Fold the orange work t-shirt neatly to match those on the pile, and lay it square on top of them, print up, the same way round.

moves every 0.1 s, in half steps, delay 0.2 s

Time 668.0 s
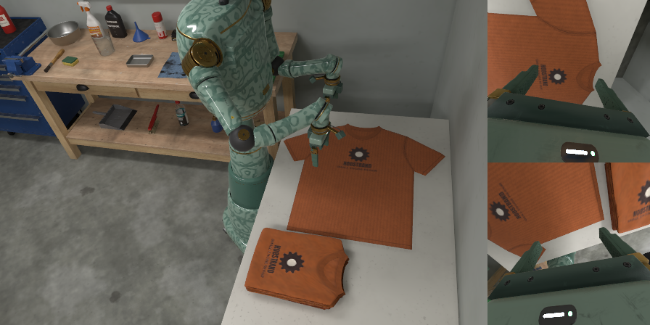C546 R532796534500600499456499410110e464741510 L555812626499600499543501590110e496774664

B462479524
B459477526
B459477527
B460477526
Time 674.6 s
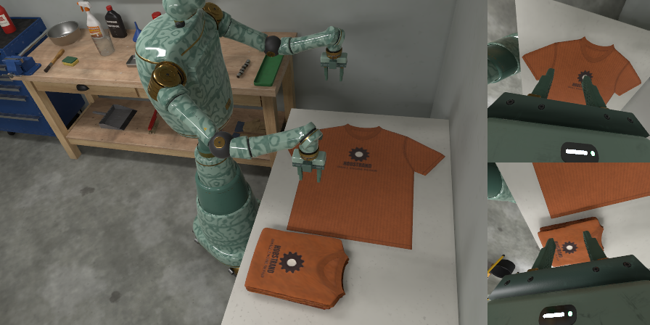C546 R519795502500600500596500472054e447744506 L561795650500600500596500473054e495757675

R498540499e500544496 L500540500e503542503
R497540501e500544496 L500540500e503544503
R499542502e500544496 L500542500e503544503
R499542502e500544496 L498542499e503546503
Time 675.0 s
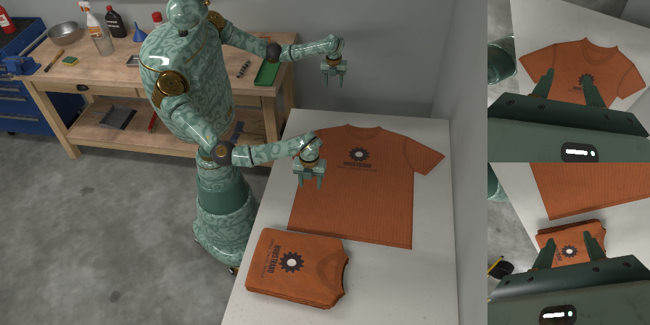C546 R519805502500600500596500472054e447754505 L561805650500600500596500473054e496766676

R500542500e500544496 L498542499e502544505
R498540499e500542496 L497540501e502544505
R498538499e500540494 L499538502e504542506
R500536500e500540494 L500538500e505542504
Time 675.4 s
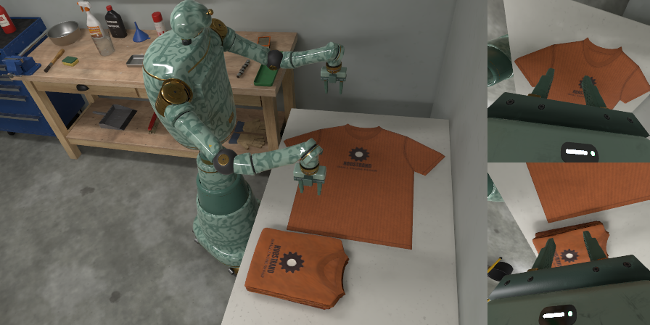C546 R519814502500600500596500472054e447763504 L561814650500600500596500473054e496776677

R500540500e500542494 L500540500e504542506
R500540500e500542494 L500538500e504542506
R499540502e500542494 L500538500e506542507
R499538502e501542492 L498540499e505542508
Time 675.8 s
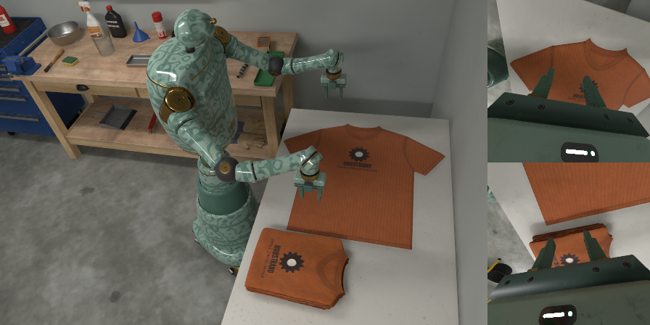C546 R519823502500600500596500472054e447772503 L561823650500600500596500473054e497785678

R498538499e501540492 L497540501e505542510
R498536499e501540492 L499538502e507540511
R500536500e501540492 L500536500e507540511
R500540500e502540490 L498540499e508540514
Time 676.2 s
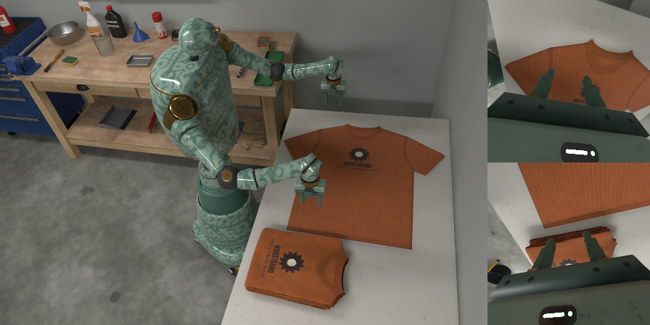C546 R519831502500600500596500472054e447781501 L561831650500600500596500473054e498795680

R500540500e502540490 L500540500e509538516
R497540501e500540489 L500540500e510536519
R497534501e500538487 L499534502e511534521
R499526502e501534485 L498526499e513530522
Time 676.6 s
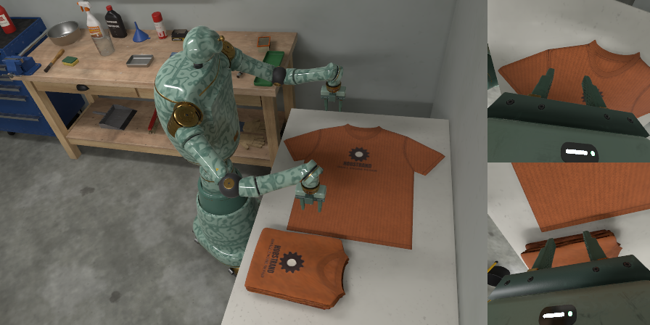C546 R519840502500600500596500472054e447790499 L561840650500600500596500473054e500803683

R500516500e500522489 L498516499e511514521
R498506499e500508494 Le508498518
Re499498497
hold
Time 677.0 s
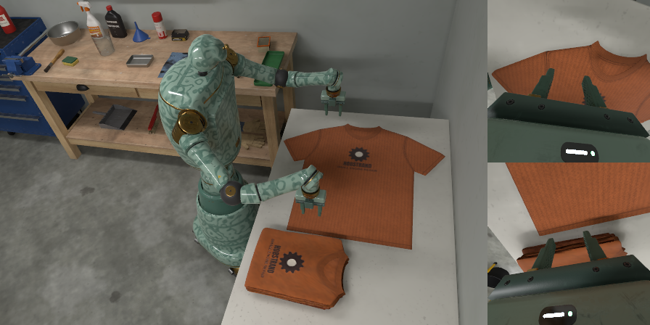C546 R519846502500600500596500472054e447797497 L561846650500600500596500473054e502809688

hold
R500504500 L500504500500502500500
R500514500 L499516502
R500528500 L499530502
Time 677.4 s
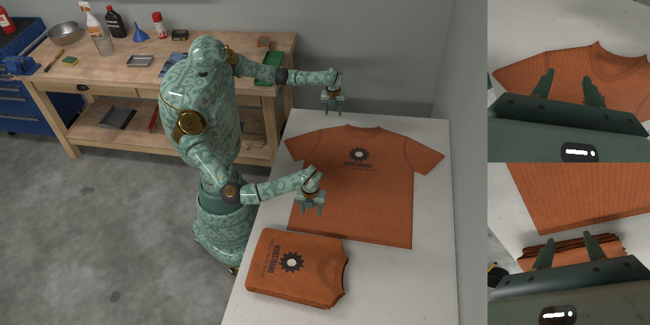C546 R519846502500600500596500472054e447796496 L561846650500600500596500473054e503808689

R501540498 L501540503
R501548496 L503546503
R501552498 L501552503
R501554498 L501554503
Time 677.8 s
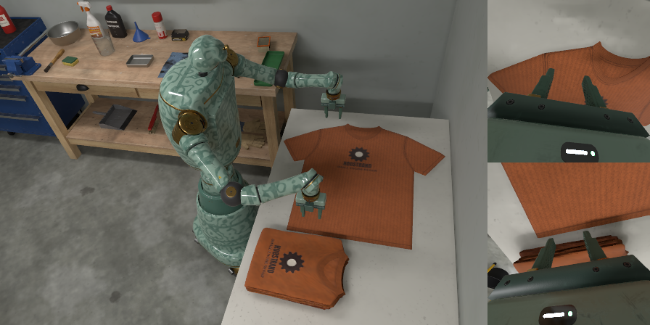C546 R519851502500600500596500472054e447799497 L562851650500600500596500472054e501811688

R503552499499498497500 L501552503
R501550498 L503550503498500499500
R501542498 L502544501
R501532498 L500534500500502500500
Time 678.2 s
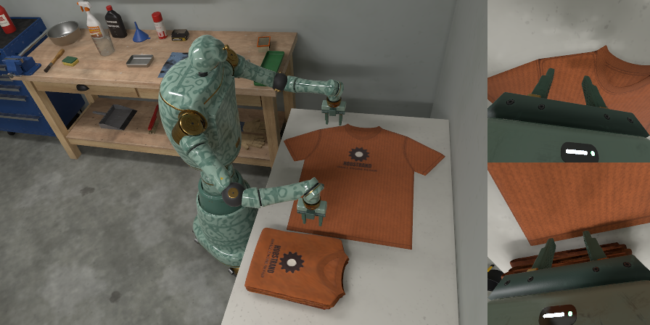C546 R520863501500600500596500473054e448803501 L562863651500600500596500473054e499814686

R500518500 L500518500
hold
hold
hold
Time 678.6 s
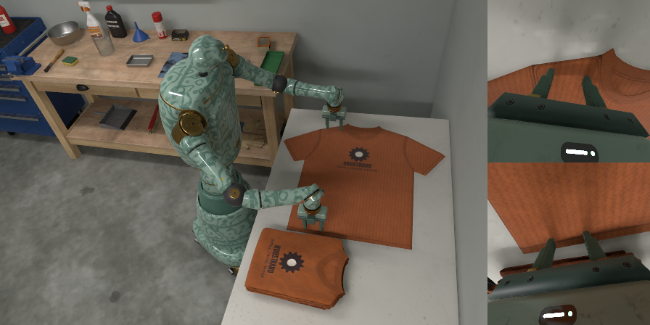C546 R520870501500600500596500473054e448806503 L563870651500600500596500472054e498815685

R500500500
hold
R500500500 L499500502
R499502502 L499504502
R499504502
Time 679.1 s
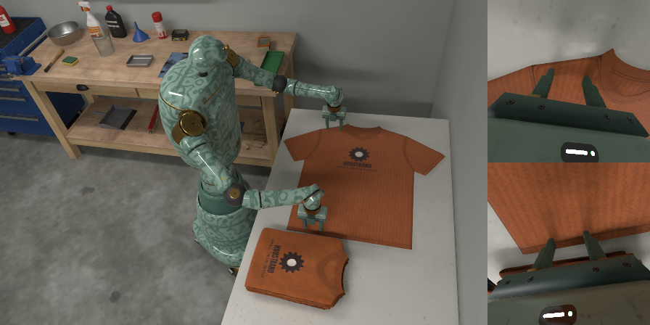C546 R520870501501600500596499473054e448806503 L563870651500600500596500472054e498815685

L498502499
hold
hold
hold
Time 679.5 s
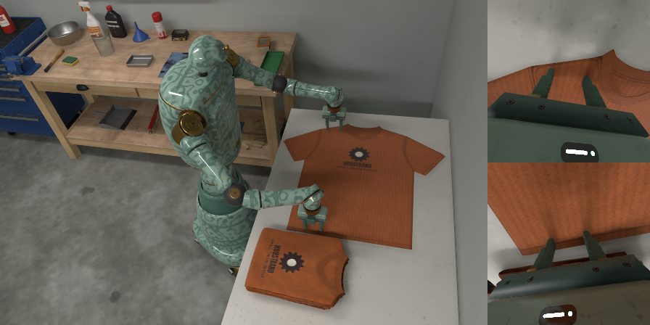C546 R520871501501600500596499473054e448806503 L563871651500600500596500472054e498815685

R498502499 L500502500
R498504499 L500504500
hold
hold
R500500500
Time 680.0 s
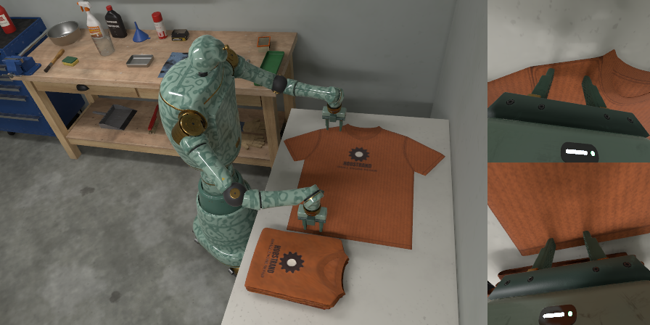C546 R520872501501600500596499473054e448806503 L563872651500600500596500472054e498816684

hold
L500500500
R498502499 L500502500
R498504499 L498504499
L498504499
hold
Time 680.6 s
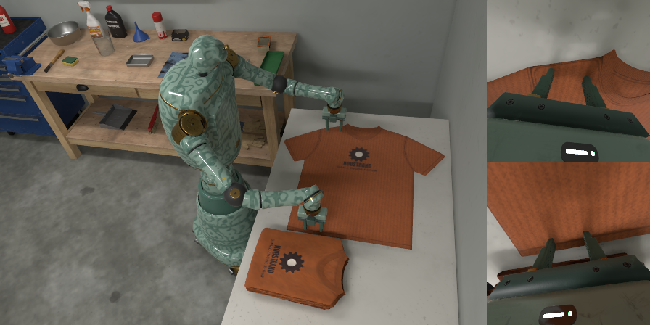C546 R520872501501600500596499473054e448806504 L563872651500600500596500472054e498816684

hold
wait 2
R500504500 L499502502
R500506500 L499504502
hold
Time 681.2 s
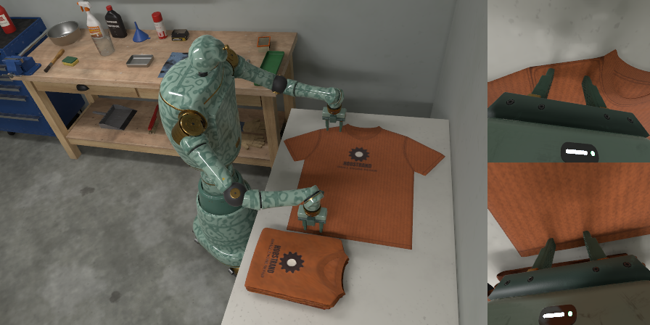C546 R520872501501600500596499473054e448807504 L563873651500600500596500472054e498816684

hold
L500504500
L500506500
L500506500
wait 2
R499504502500500500495 L500506500500500500495
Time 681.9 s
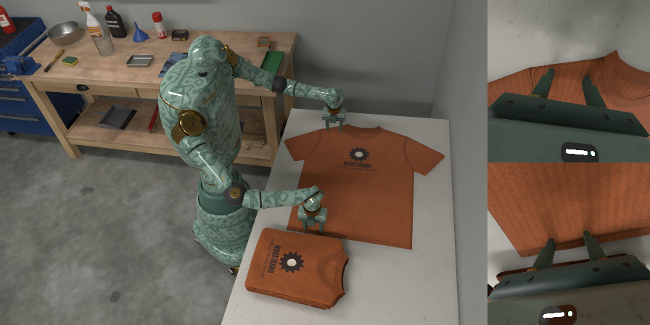C546 R520873501501600500596499473054e449807504 L563873651500600500596500472054e498816684

hold
hold
hold
R500504500500500500494 L498506499500500500494
hold
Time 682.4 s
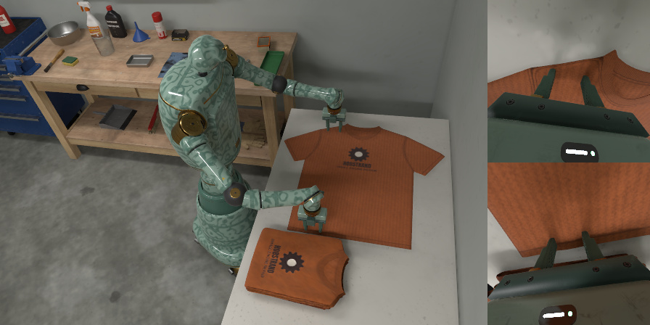C546 R520873501501600500596499473049e449807504 L563873651500600499596500472049e498816684

hold
hold
R500504500500500500495 L499506502500500500494
hold
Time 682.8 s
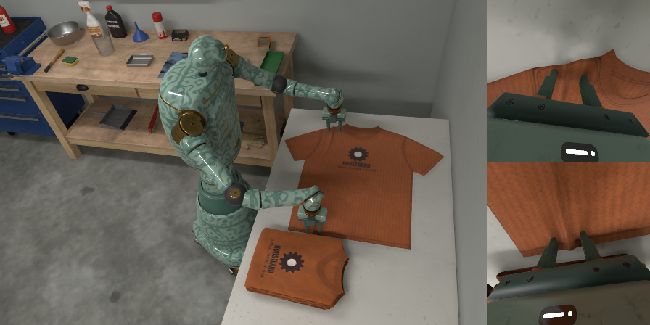C546 R520873501501600500596499473043e449807504 L563873651500600499596500472044e498816684

hold
hold
R500504500500500500494 L497506501502500501495
hold
hold
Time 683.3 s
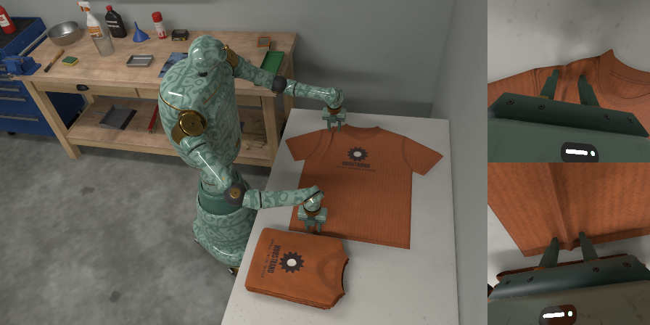C546 R520873501501600500596499473032e449807504 L563873651500600499596499472033e498816684

hold
R499504502500502500494 L500506500500500500494
hold
hold
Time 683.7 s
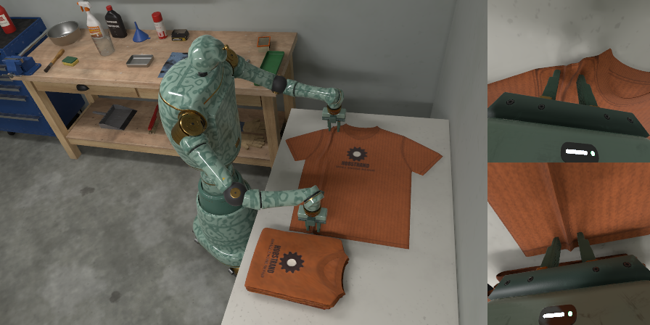C546 R520873501501600500596499473027e449807504 L563873651500600500596500472027e498816684

hold
R500504500500498500495 L499506502500500500494
hold
hold
hold
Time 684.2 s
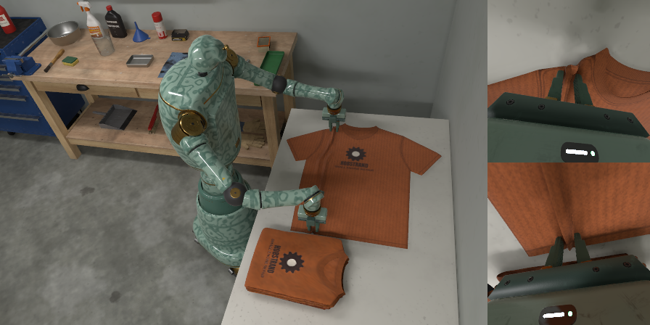C546 R520873501501600500596499473022e449807504 L563873651500600499596499472021e498816684

R497504501500502500494 L497506501501500503495
hold
hold
hold
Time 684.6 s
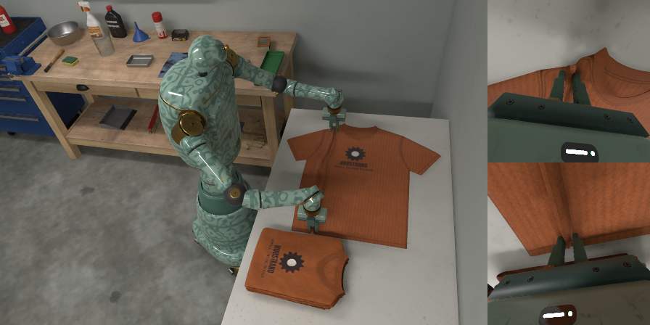C546 R520873501501600500596499473016e449807504 L563873651500600499596500472017e498816684

R500504500500500500494 L499506502500500500494
hold
hold
hold
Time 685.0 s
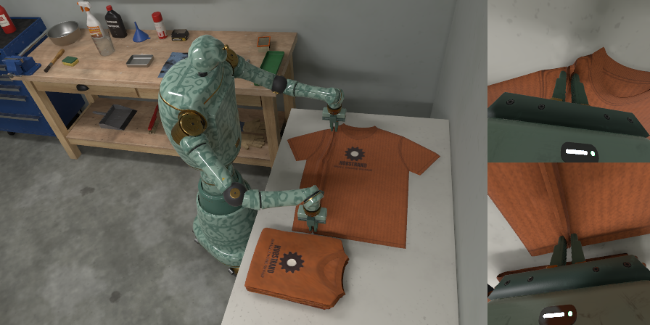C546 R520873501501600500596499472010e448807504 L563873651500600499596500472011e498816684

R500504500501500503497 L497506501502500501496
hold
hold
hold
hold
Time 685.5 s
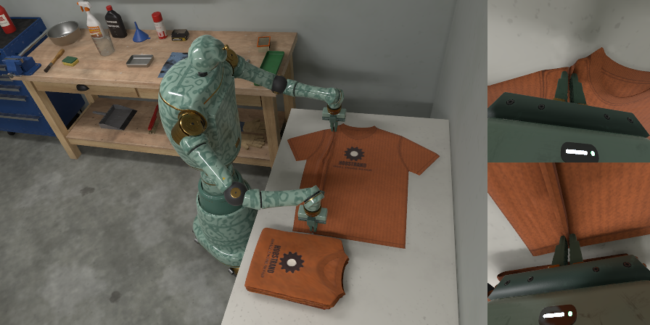C546 R520873501500600500596500472006e449807504 L563873651500600499596500472006e498816684

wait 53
R498490499 L499492502
R498476499 L499478502
R500464500 L501464503
R498458499500500500495 L499456502
R498454499 L499452502
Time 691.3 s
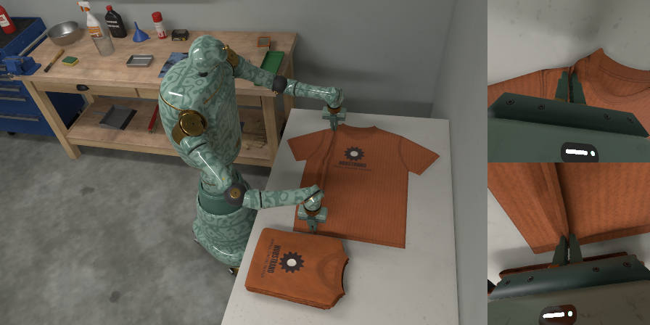C546 R520870501500600500596500473006e448806503 L563871651500600500596500471006e498815684

R500450500 L499450502
R500446500 L500446504500498500500
R500444500 L500442504
R498442499499500497500 L499438504500500500500
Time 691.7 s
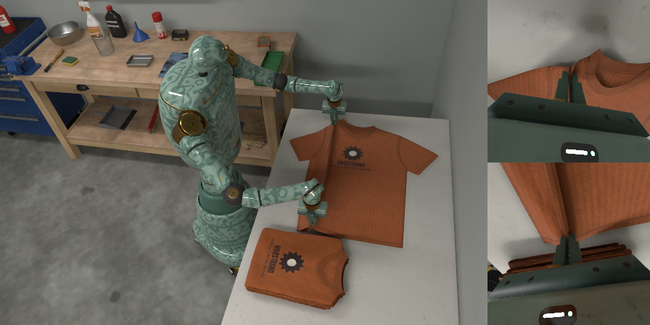C546 R520861501500600500596500473004e448803500 L563861651500600500596500471006e500813686

R498438499 L499438502
R498436499499500497500 L499436502500500496500
R500436500498500495500 L499436502498500493500
R499436504498500493500 L499434504496500492500
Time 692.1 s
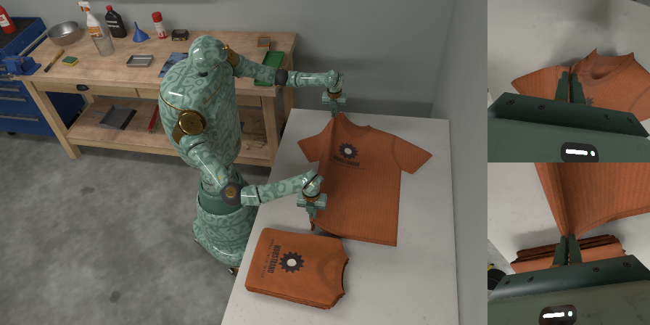C546 R520848501501600500596499473004e447798497 L563848652500600499596500472006e502809689

R497434501498500493500 L498432506496500492500
R497434503498498493500 L496432505498500493500e512458530
R495434502496500492500 L496434505498500493500
R494434504496500492500 L493436506498500495500
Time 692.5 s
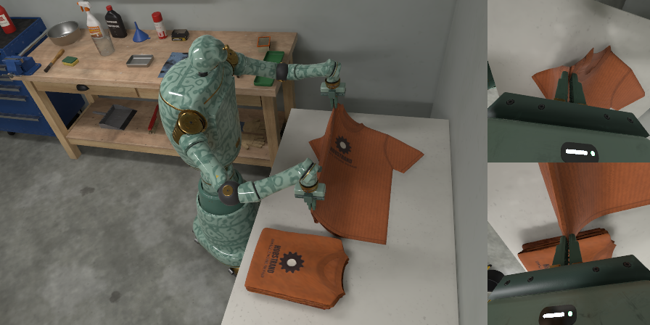C546 R520834501506600498596494473004e446792493 L563834652506600497596493472006e504803694

R493436506498500493500 L493438506498500495500
R493438506498500493500 L496438505498500493500e509452529
R494442504498500493500 L493442506498500493500
R494444504498500493500 L492444505498500495500
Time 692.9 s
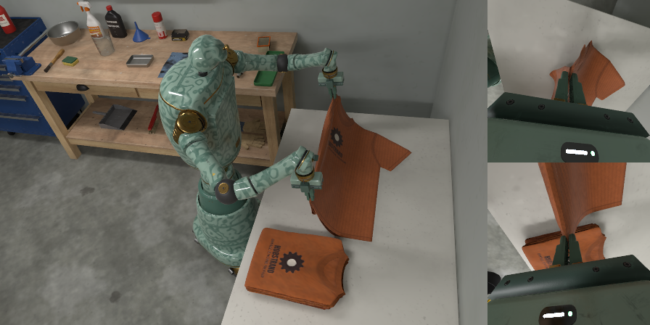C546 R519820502512599496595488473004e445785490 L562820653511599496595488472006e506795700

R493446506498500495500 L493446506498500495500
R492452505498500495500 L494452504498500495500
R493456506500500496500 L494456504498500495500
R494460504500500496500 L494460504500500496500
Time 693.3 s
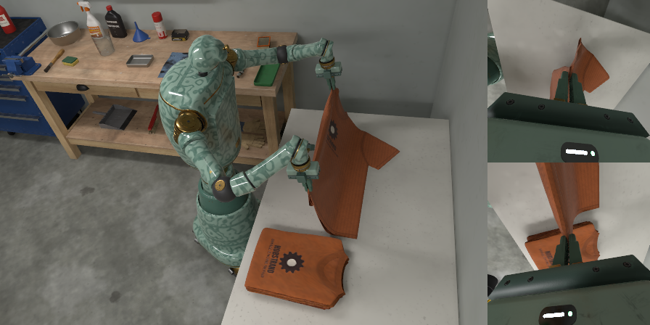C546 R518808503517598495595483473004e444779488 L561808654516599495595483472006e507786705

R495466502 L494466504500500496500e499468515
R497480503499500497500 L497480503
hold
hold
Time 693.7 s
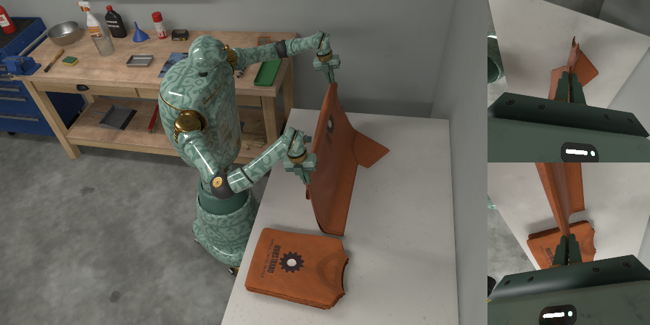C546 R517800504520598495594480473004e443775487 L560800655520598494594479473006e507780708

R499498497
hold
R498498499
hold
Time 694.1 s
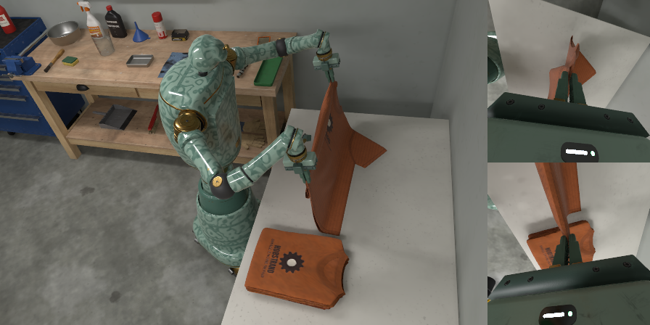C546 R517799505520598494594479473004e443774487 L560799655520598494594479473006e507779708

hold
hold
hold
hold
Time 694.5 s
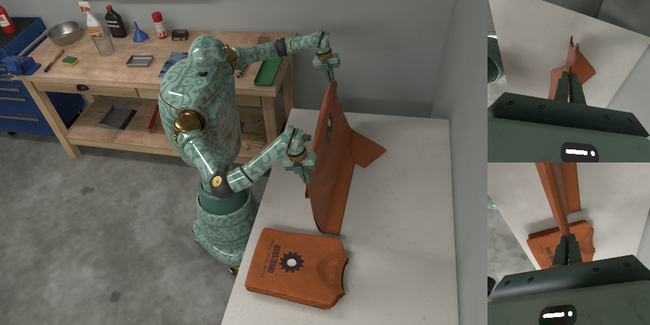C546 R517799504520598494594479473004e443774487 L560799655520598494594479473006e507779708

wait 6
R497496501 L497496501
R495482502499500497500 L494482504499500497500
R490466505498500493500 L490466505498500493500
R486454508497500490500 L485454507499500491500
